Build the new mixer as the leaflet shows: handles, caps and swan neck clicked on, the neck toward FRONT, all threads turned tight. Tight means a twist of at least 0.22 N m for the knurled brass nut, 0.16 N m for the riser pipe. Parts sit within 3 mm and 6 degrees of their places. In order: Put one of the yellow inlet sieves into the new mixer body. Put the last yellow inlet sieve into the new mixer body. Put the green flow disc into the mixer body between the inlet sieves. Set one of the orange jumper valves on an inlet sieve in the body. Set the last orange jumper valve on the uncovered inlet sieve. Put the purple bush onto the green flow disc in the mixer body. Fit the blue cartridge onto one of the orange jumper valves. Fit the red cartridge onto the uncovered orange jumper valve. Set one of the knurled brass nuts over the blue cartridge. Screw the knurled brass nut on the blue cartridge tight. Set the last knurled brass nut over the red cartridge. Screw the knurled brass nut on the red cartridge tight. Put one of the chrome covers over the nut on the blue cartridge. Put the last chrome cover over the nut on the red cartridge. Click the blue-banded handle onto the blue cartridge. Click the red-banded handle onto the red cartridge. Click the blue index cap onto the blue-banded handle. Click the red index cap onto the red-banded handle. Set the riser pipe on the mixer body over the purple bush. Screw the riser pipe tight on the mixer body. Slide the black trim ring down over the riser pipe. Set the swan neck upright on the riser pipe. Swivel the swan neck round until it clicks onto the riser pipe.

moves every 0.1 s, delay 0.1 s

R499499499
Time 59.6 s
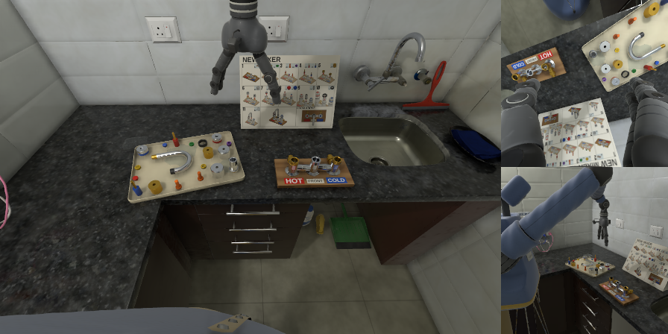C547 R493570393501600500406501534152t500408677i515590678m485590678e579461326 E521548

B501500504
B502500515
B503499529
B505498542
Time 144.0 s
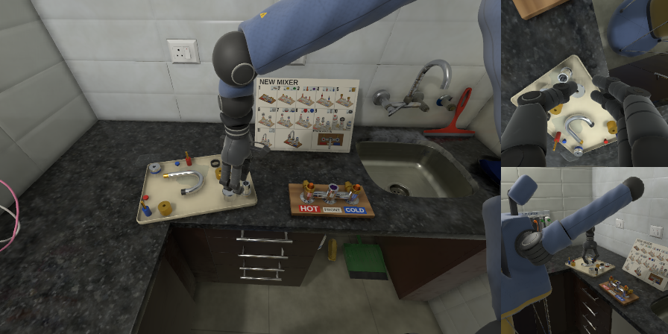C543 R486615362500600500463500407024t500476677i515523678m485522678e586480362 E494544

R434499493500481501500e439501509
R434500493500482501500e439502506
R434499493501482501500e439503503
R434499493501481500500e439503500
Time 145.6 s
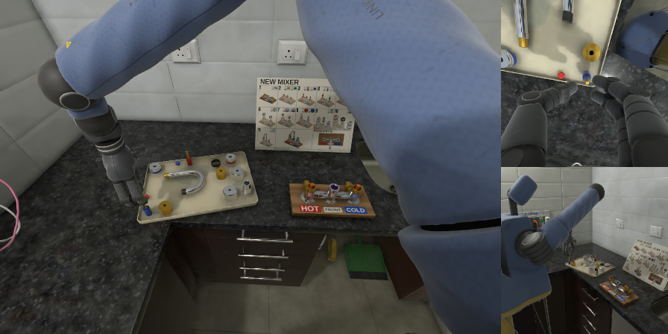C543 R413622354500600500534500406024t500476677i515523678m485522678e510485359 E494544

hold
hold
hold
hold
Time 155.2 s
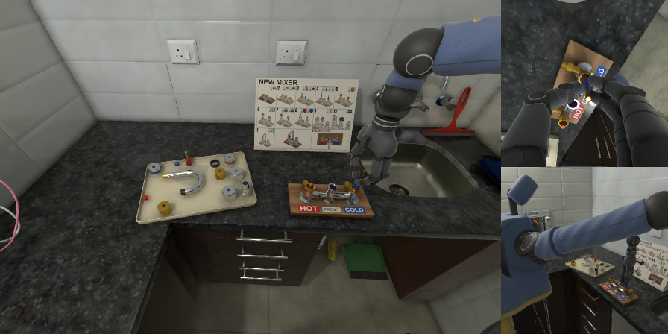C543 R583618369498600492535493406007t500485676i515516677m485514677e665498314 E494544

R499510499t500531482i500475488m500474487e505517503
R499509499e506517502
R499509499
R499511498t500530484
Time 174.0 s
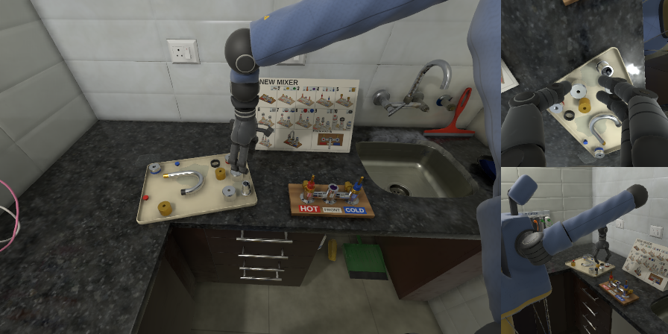C543 R487620390500600499470499405045t500466676i515533678m485533678e583490367 E494544

R448512517502479501500e448508513
R459514514501484501500
R471515510501489501500
R485515505501493501500
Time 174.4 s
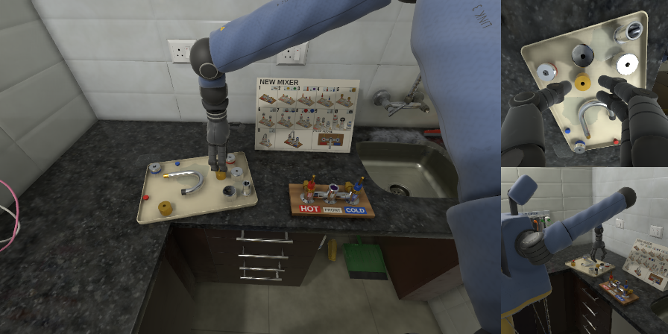C543 R469627396500600499494499400045t500466676i515533678m485533678e564493372 E494544

R494512502
R498508500
R499504499501500500500
hold
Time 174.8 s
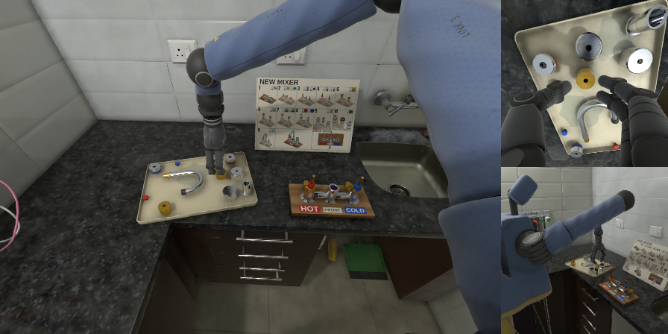C543 R467631397500600500497500400045t500466676i515533678m485533678e562496373 E494544

hold
R499499499
hold
hold
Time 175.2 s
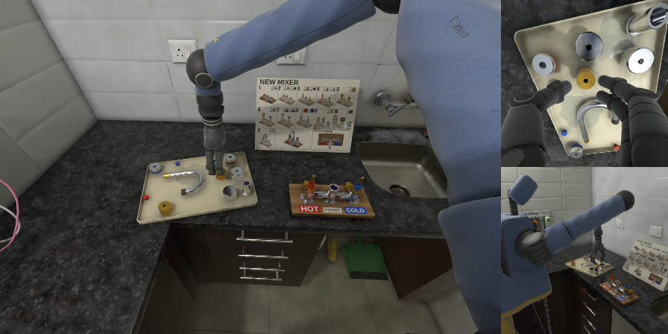C543 R467631397500600500497500400045t500466676i515533678m485533678e562496373 E494544

hold
hold
hold
hold
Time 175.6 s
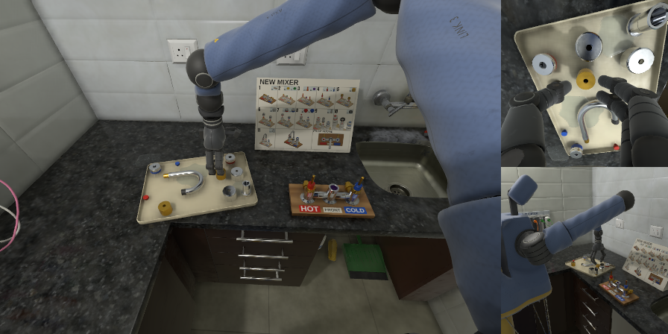C543 R467631397500600500497500400045t500466676i515533678m485533678e562496373 E494544

R501503498
R502507498
R501513498
R500517498
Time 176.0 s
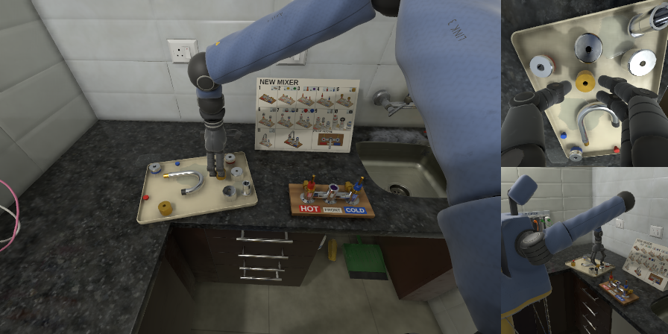C543 R468634397500600500497500400045t500466676i515533678m485533678e562497373 E494544

R500515498
R500509499
R499503499
R499500499
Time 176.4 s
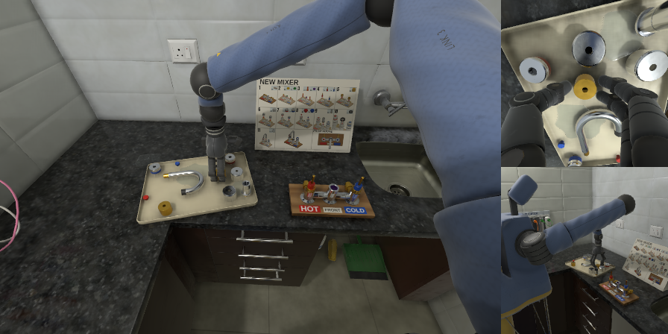C543 R468640396500600500497500400045t500466676i515533678m485533678e562502375 E494544

hold
Rt500505500i500495500m500495500
hold
Ri500495500
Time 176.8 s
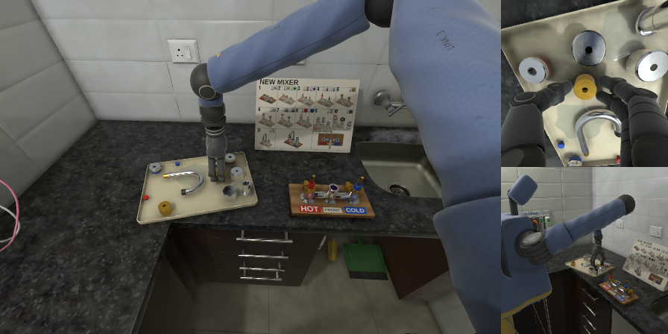C543 R468640396500600500497500400038t500469676i515530678m485530678e562502375 E494544

Rt500505500i500495500m500496500
Ri500495500m500496500
Rt500501500i500495500m500496500
Rt500499500i500501500m500499500
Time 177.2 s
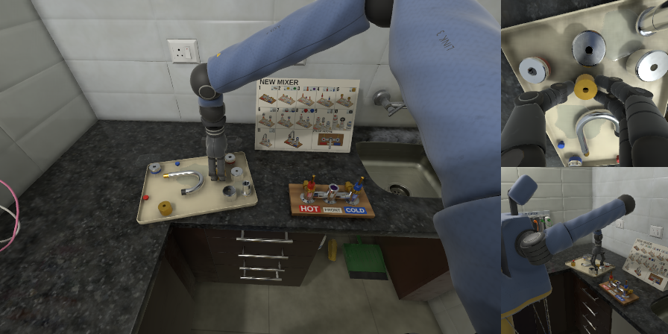C543 R468640396500600500497500400032t500472677i515526678m485527678e562502375 E494544

Rt500508498i500495498m500496499
Rt500516495i500490497m500491497
Rt500521492i500485495m500486495
Rt500519493i500485495
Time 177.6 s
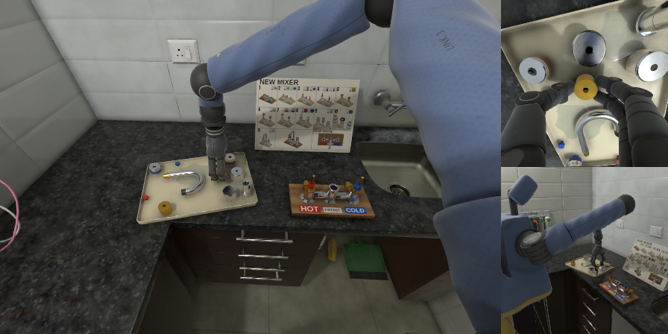C543 R468640396500600500497500400029t500474676i515526678m485526678e562502375 E494544

Ri500484495m500486495
hold
Rm500486496
hold
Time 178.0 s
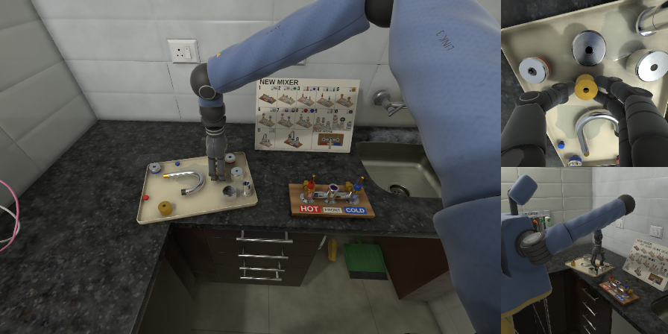C543 R468640396500600500497500400029t500474676i515526678m485525677e562502375 E494544

R499496499
R499491499e499494498
R499481499
R500470499
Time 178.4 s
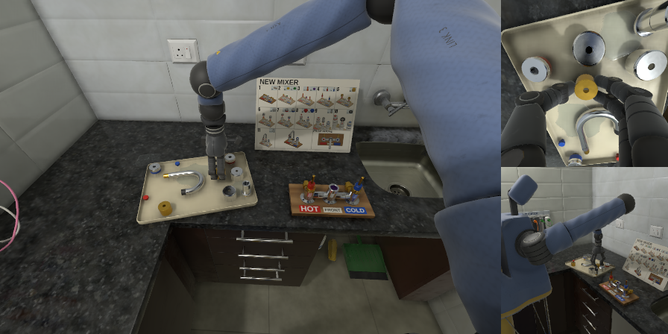C543 R468636396500600500497500400029t500474676i515526678m485525678e562499374 E494544

R505463497500497500500
R512463494499493500500
R524468491499487499500e523476487
R539477487500481499500e533477485
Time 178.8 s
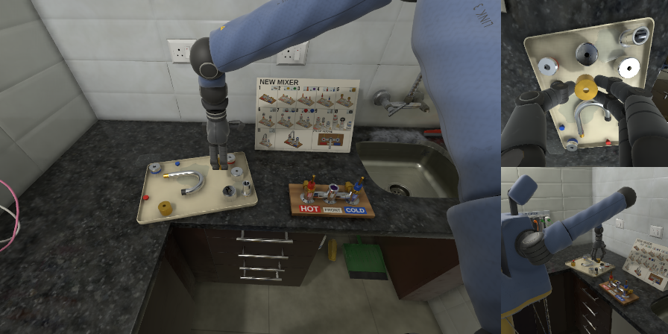C543 R474622395500600500508500400029t500474676i515526678m485525678e570489369 E494544

R549483483500475500500e544479482
R555485481500472500500e549482480
R558486481500471499500e550483477
R558485481499470499500e550484474
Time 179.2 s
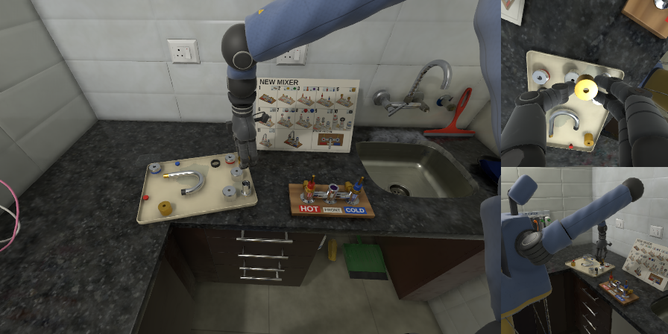C543 R497615388500600501546501411029t500474676i515526678m485525678e591479360 E494544

R557485481499470499500e551486472
R557485480500470499500e551488470
R558485480500470499500e551490467
R558485481499471499500e551493464
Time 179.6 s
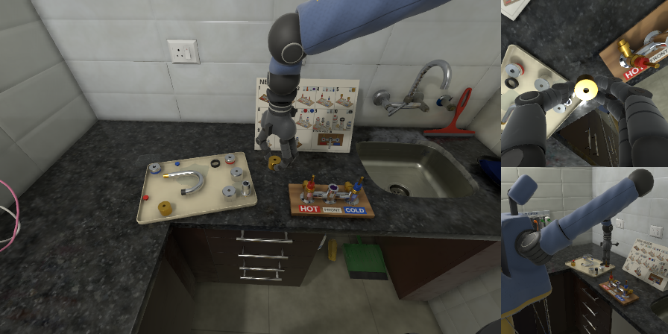C543 R519610381500600501577501436029t500474676i515526678m485525678e608475350 E494544

R558485481499471498500e551496462
R558485480500470498500e550499460
R558484480500470498500e550501457
R558484481499470499500e550504455
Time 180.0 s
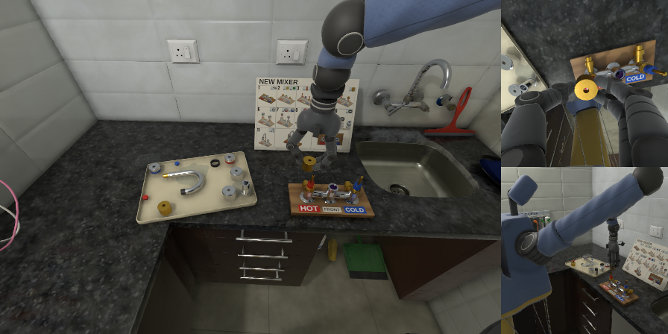C543 R545604373500600501597500476029t500474676i515526678m485525678e631472333 E494544

R558485481499471499500e548508453
R558485481499471498500e547512452
R554486482499473498500e541515455
R547489485499476498500e535516461
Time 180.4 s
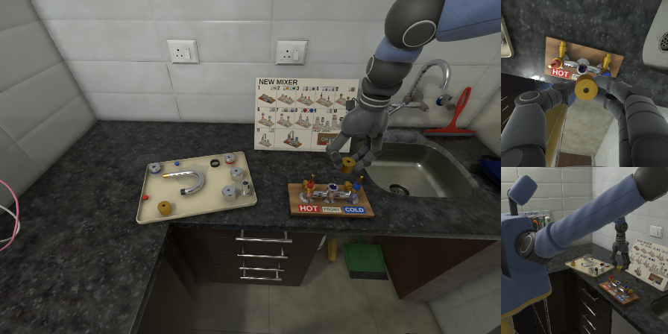C543 R572598365500600500597500524029t500474676i515526678m485525678e658477308 E494544

R536498488500482498500e529522474
R524509492500488498500e524530489
R514516495499493498500e518531500
R506515498499497499500e511525504
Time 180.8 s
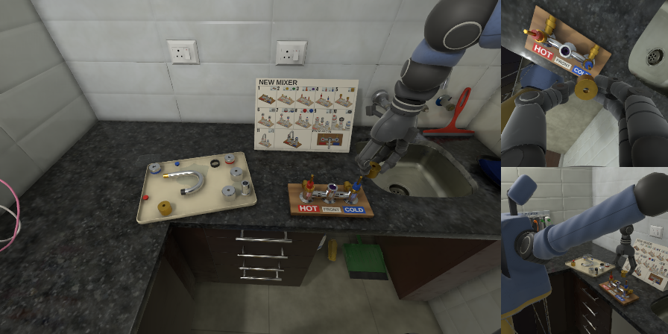C543 R584601362501600500590499544029t500474676i515526678m485525678e668488301 E494544

R501510499500499499500e507518504
R499505499e505515504
R499502498e505512502
hold
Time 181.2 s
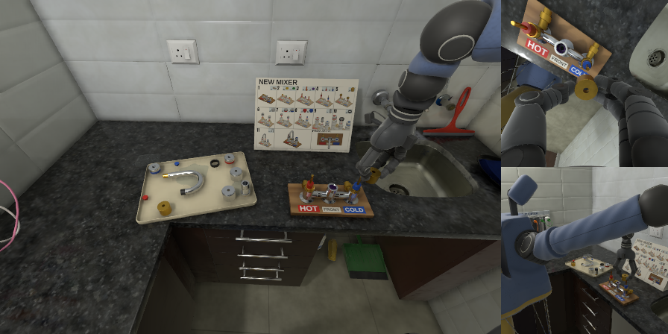C543 R585605361502600500589499545029t500474676i515526678m485525678e670494303 E494544

hold
hold
hold
hold
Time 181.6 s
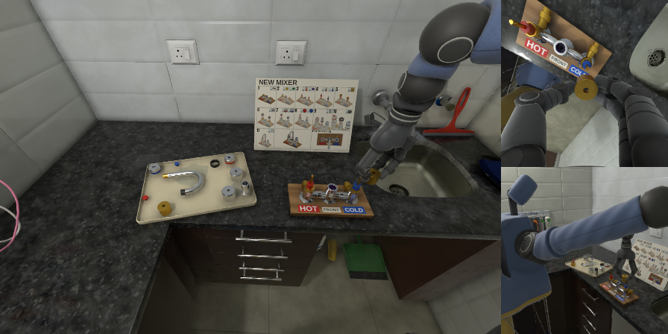C543 R585605361502600500589499545029t500474676i515526678m485525678e670494303 E494544

hold
R497499503
R496501507501500500500
R494504511
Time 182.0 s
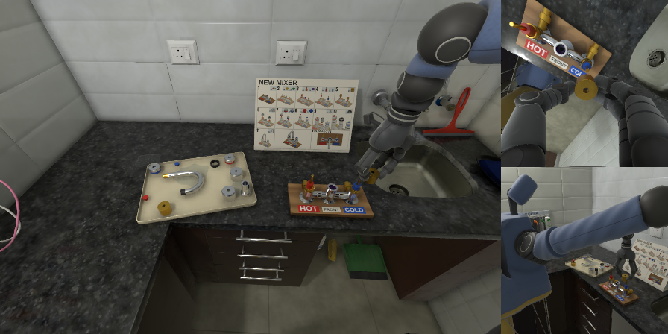C543 R584606363502600500589498545029t500474676i515526678m485525678e669494305 E494544

R494506513501500501500
R495508510
R497512504501500500500
R498513501
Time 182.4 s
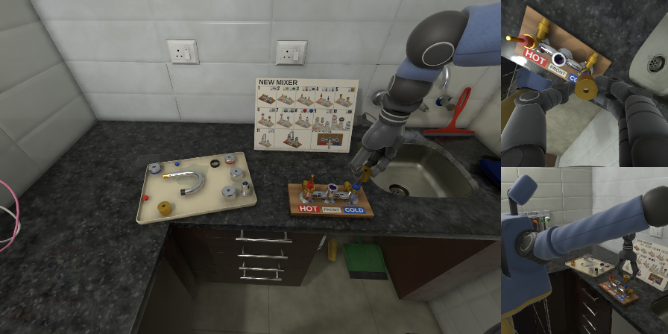C543 R583610368501600501589499545029t500474676i515526678m485525678e667495309 E494544

R499513499e506515502
R499510499e509518500
R499506499e507517501
R499504499501500500500
